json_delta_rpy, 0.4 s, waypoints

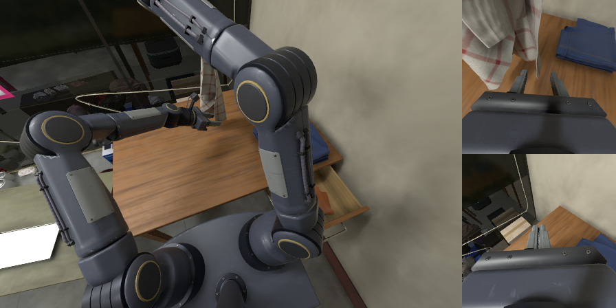R 655 -125 1286, 68 -50 -53, -59 -81 0, 3. L 587 -113 936, 25 -78 -57, -95 -31 0, 48. Base. Head -17 57. Camera 40 -20 1505, 51 -16 -84, -30 -96 0

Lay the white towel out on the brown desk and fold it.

{"right": {"position": {"x": -0.1, "y": 0.0, "z": 0.1}, "grip": 0.04}, "left": {"position": {"x": 4.6, "y": -16.9, "z": -10.7}, "rotation": {"roll": -0.1, "pitch": -0.2, "yaw": -0.6}, "grip": 0.41}, "base": {"forward": -0.1, "left": 0.0, "turn_left": 0.0}}
